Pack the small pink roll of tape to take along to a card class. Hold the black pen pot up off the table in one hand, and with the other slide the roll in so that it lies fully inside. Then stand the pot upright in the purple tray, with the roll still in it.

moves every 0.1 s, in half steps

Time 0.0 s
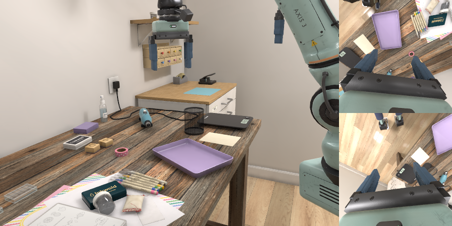C515 R605507484500600500404500471094e670462450 L503522453500600500405500470094e555463398

hold
R492508505502496501500 L494506501502502501500
R482518510504492505500 L487516501504504500496
R463536517508484510500 L475532503507506500500
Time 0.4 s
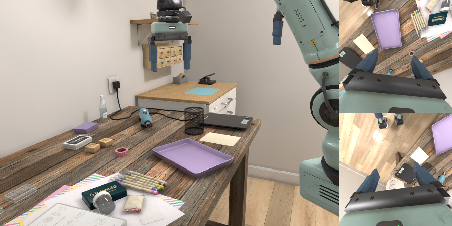C515 R603509485499600501405499468094e670462450 L502523453500600501404500472090e555463398

R445554527511476512500 L464546506512510500497
R429572534515468517500 L453562508516512501500
R416582540517464518500 L443574509518514502496
R411586541518460521500 L434582511520516503500
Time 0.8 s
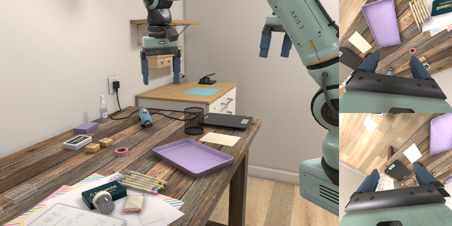C515 R591521490489599509413494451094e667464453 L494534455500599510402502479083e552465400

R408586542520460522500 L432586511521518504497
R408588542520458522500 L430586510522518502500
R410588543521460523500 L432586511522518502496
R408588542521460523500 L430586510522518502500
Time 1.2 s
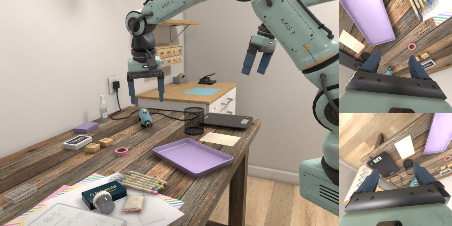C515 R576536497474595515428491431094e660469459 L483549456501597522401503490076e544470404

R409586540521460523500 L432586511522518502497
R409586540520458522500 L433586510522518502500
R409586540520458522500 L433586510522518502496
R408588542520460522500 L433586510524518503500
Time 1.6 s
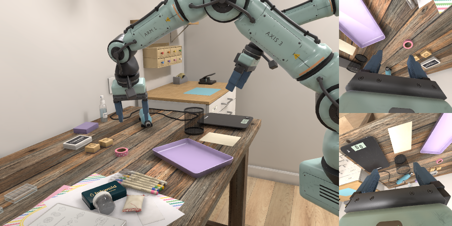C515 R563548503461590517445492417094e653477467 L473561458503594533400503499069e534481407

R409586540520460522500 L433584510522518502500
R413582538521462520500 L438578508521516504500
R419576535519464519500 L445568508517514503497
R433564529515470517500 L458554507515512502500
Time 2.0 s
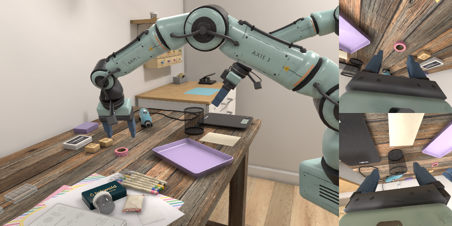C515 R546564510446582516468497405094e646490474 L461576460506589544401501510066e523495407

R448548522510478514500 L468540506511508502500
R469530516508486510500 L480524502
R484514507 L492512502504502500500
R495506504
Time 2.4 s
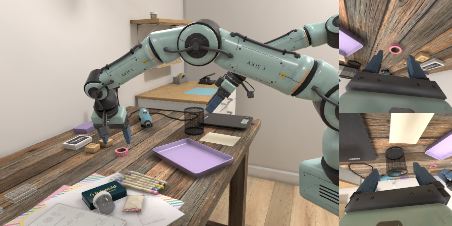C515 R541569512440579515476500403094e642499478 L458580460507588548401500513066e520502407

hold
hold
R494506501500500504500 L500504504503500499500
R486510503501500510500 L502510508507500500500
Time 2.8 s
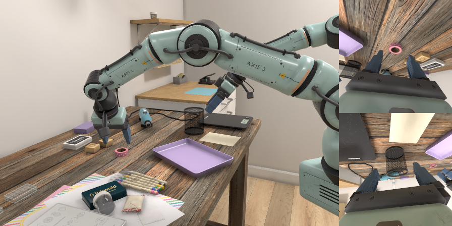C515 R540569513439578515476500403094e642499478 L458580461507587549401500514066e519503406

R477520507506500518500 L502520515513500499500
R469526509507500523500 L503526518515500498500
R462534512508500529500 L502530523518500497500
R458536514508500533500 L502532523521500497500
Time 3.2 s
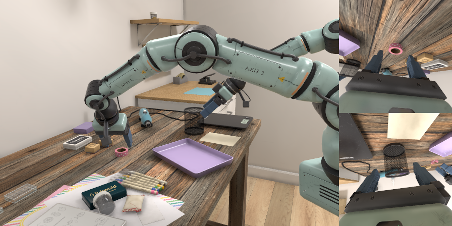C515 R535574514429568518476500403094e641503480 L458585464508582557401500514066e518506405

R457536513507500530500 L504530524518500497500
R459534512507500526500 L503526521515500498500
R459532512505500522500 L503522521510500499500
R459532512504500519500 L503522521507500500500
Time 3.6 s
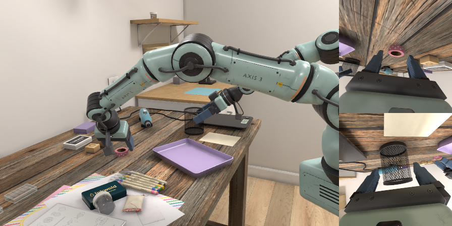C515 R528580516420556520476500403094e638512482 L459589467509577563401500514066e516511404

R460528511504500517500 L503522518504500500500
R467524508504500512500 L504520517
R478514505 L503512511503500499500
R491506504
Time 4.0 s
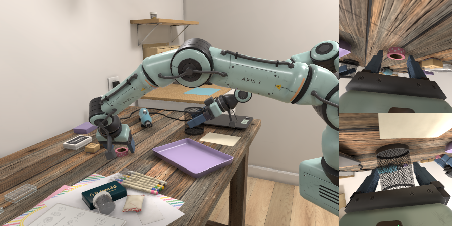C515 R523584518416551521476500403094e635521482 L459592470509576565401500514066e515513405

hold
R500500500499500502460 L500500500500500500460
R500502500499500502460 L500500500500500500460
R500502500500500500460 L500500500500500500460
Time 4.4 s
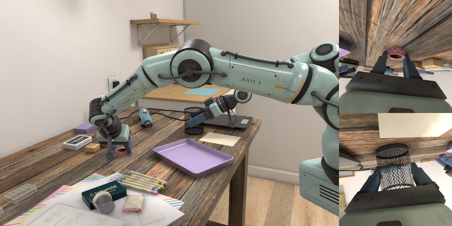C515 R523583518416550521476500403082e635521482 L459592470509576565401500514044e515514405

R500502500500500500490 L500500500500500500490
R500502500500500500490 L500500500500500500490
R500502500500500500490 L500500500500500500490
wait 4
R500484500 L500482500
R501466498 L500464500
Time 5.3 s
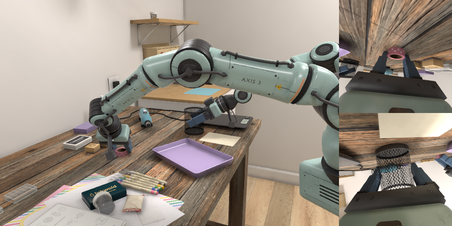C515 R523583518416550521476500403082e635521482 L459592470509576565401500514044e515513404

R500442496502498497500 L504436500503502499500
R499428490506496494500 L514418500507504497500
R497432479509492489500 L526408500510506495500
R496442469513488482500 L539408498517510492500
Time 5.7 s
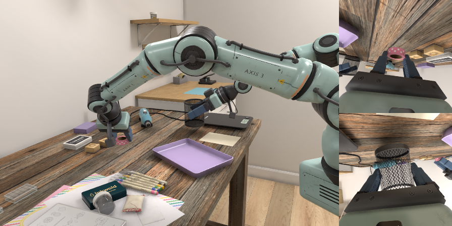C515 R523573516417552520478503402082e636513481 L461580470511573567401501515044e517506403

R497460460519482477500 L556416497524514489500
R497474451522480472500 L571424495532518487500
R497484448525478468500 L583432495536520485500
R496486446527478468500e479468470 L587436493538520484500
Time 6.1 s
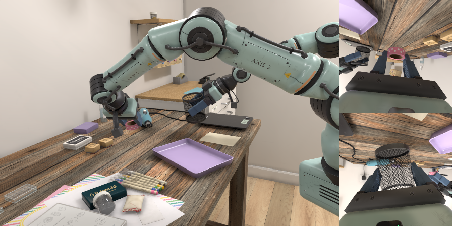C515 R522568510422560518488515402082e634505477 L470568470520563575403504523044e520497396

R496484446527476468500e476472471 L589436494539522482500
R496484446527476468500e475474468 L590436492539522482500
R496484446526478466500e472474466 L590436492539522482500
R497484448526478466500 L590436492539522482500
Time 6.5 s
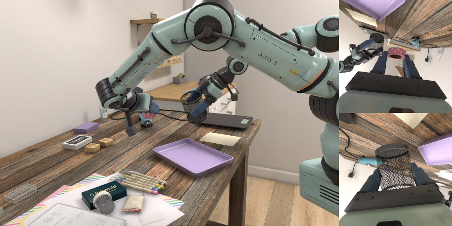C515 R521566500434573519509533406082e630501471 L487556468537540584407507537044e522492390

R497484448526478466500 L591436491539524482500
R499484450525478468500 L588438491538522484500
R497486451524478470500 L584446498536522485500
R499486457521480473500 L580460508532518487500
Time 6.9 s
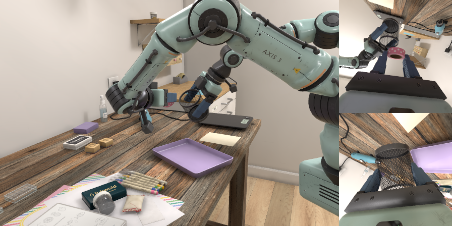C515 R521563491446581523527543414082e624498465 L502545467550517585414505550044e524490387

R498490466518484478500 L571480526526516488500
R498492477512490484500 L563496539520512491500
R499496487 L548508544513508494500
L537512539509504496500
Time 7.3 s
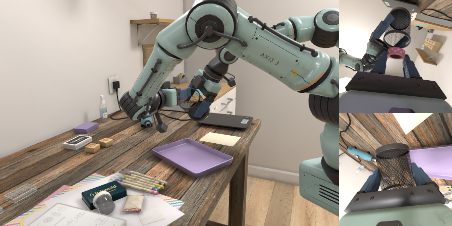C515 R521561486453584526538546420082e621497461 L513543472557503582418503557044e522492388

L522510525
hold
hold
hold
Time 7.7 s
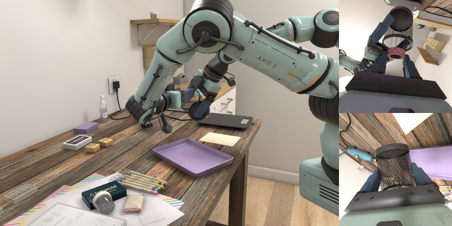C515 R521561486453584526539546420082e621497461 L516544476558500582418502558044e521494389

L505508508
L510516514
L514520518
L514520518
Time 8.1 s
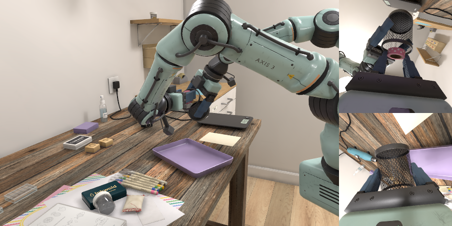C515 R521561486453584526538546420082e621497461 L517547478558500582418503558044e521495390

L513518517
L512518515500500500510
L508512510500500500504
hold
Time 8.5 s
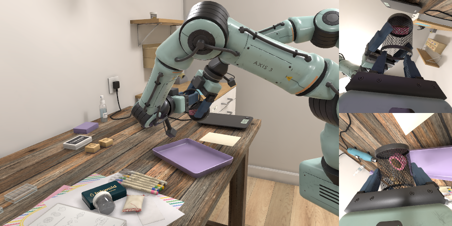C515 R521562486453584526539546420082e621497461 L519549480558500582418503558048e520497391

hold
hold
hold
hold
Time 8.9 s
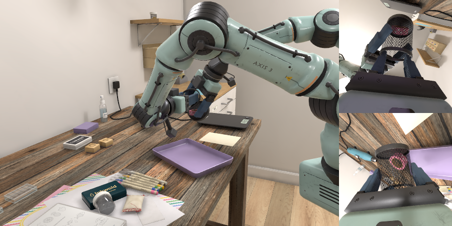C515 R521561486453584526538546420082e621497461 L519549480558500582418502558048e520497391

L491488487
R499500497 L479476473500500500504
R499502490496498502500 L462458451496500502500
R498504480491498506500 L450446433492500505521
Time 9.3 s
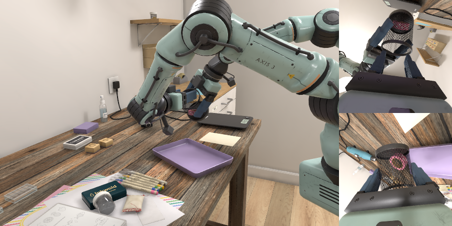C515 R520562485453584525539546420082e621497461 L515545475558501582418503558065e521495390

R496510465480498513500 L438438419483500513500
R491506447474498519500 L435436412475502517515
R489510434466498524500 L436440413470502521500
R486508428462496526500 L441444421470502521507
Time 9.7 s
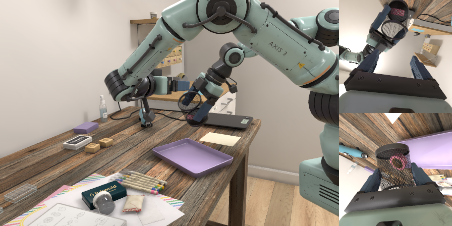C515 R519563478445582514536539415082e624496464 L506536463558516580419503558087e527485386

R486508425460496527500 L453456435475500517500
R485508422460496527500 L466468453483500513500
R485508422459496528500 L479484473
R487508423460496529500 L490492489496502502500
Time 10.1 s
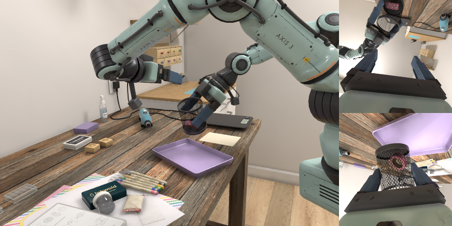C515 R516565464431572492532521408082e628499469 L499530453556530577418502558094e531480385

R486512428461496528500 L497498498
R489518432462496526500
R491532447466496524500
R493542462471496520500
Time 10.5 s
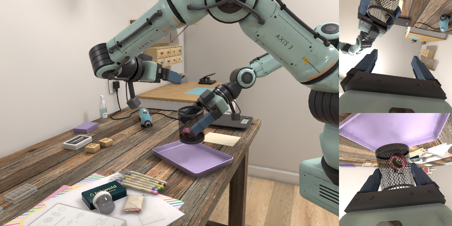C515 R514568453421557477532506406082e630506474 L499529453556531577419503558094e530481386

R497546479479498515500
R497542489485498509500
R500528496491500506500
R500516500
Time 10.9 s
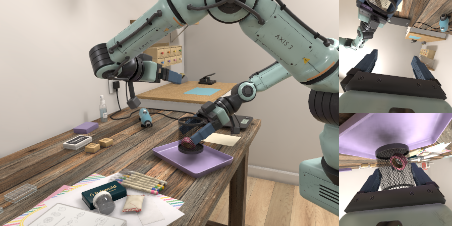C515 R514575451419551472533500406082e630518479 L499529453556531577419503558094e530481386

hold
hold
hold
R500514500
R500526500
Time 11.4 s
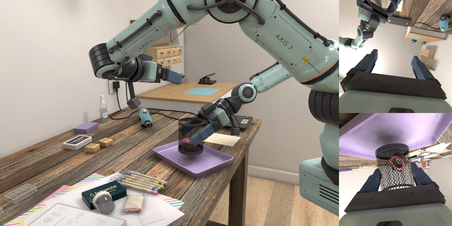C515 R514576451418550472533500405082e631519479 L499529453556531577419503558094e530481386

R500534500
R500532500
R500528500
R500522500
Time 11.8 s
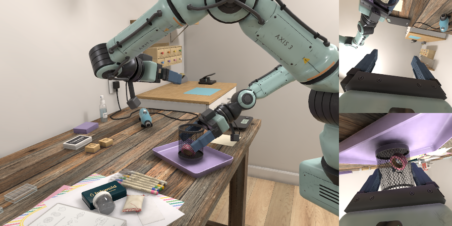C515 R514581451418550472533500406082e630522479 L499529453556531577419503558094e530481386

R500514500
hold
hold
hold
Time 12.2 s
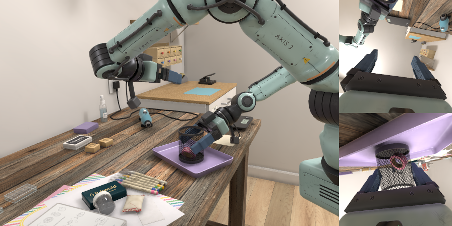C515 R514583451418550472533500405082e629523479 L499529453556531577419503558094e530481386

R502504501500500500512
hold
R500502500
hold
R506494501
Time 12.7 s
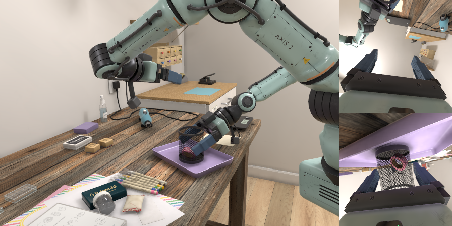C515 R514583451418550472533500405094e629524479 L499529453556531577419503558094e530481386

R517484506
R535470512
R550454517
R564440521502500497500
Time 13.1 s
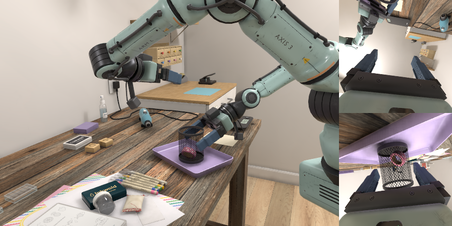C515 R518579453418550472532500405094e634519481 L499529453556531577419503558094e530481386

R571428523503500492500
R572424524504498486500
R566426522506498483500
R557434519506498483500
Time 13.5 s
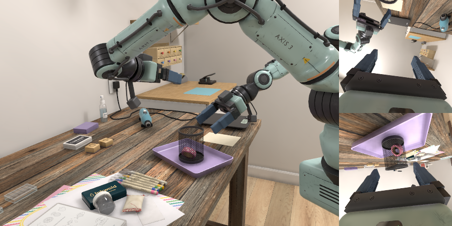C515 R530567457421555473533500405094e645506483 L499529453556531577419503558094e530481386

R543448515505500484500
R528466508
R514482504501500494500
hold
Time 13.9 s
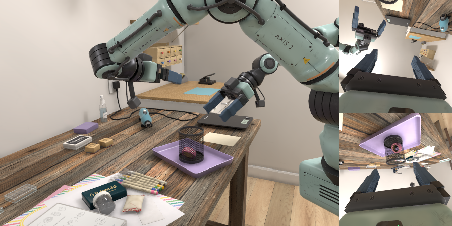C515 R536560459425561474533500405094e650499482 L499529453556531577419503558094e530481386

hold
hold
hold
hold
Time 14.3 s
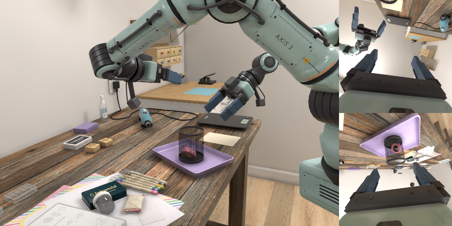C515 R536559459426562474533500406094e650499482 L499529453556531577419503558094e530481386

hold
hold
hold
hold
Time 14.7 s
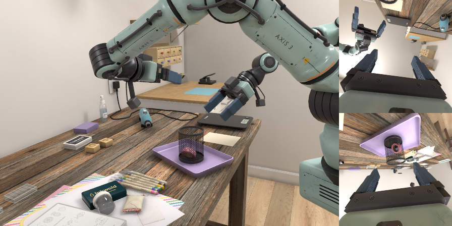C515 R536559459426562474533500406094e650499482 L499529453556531577419503558094e530481386

done
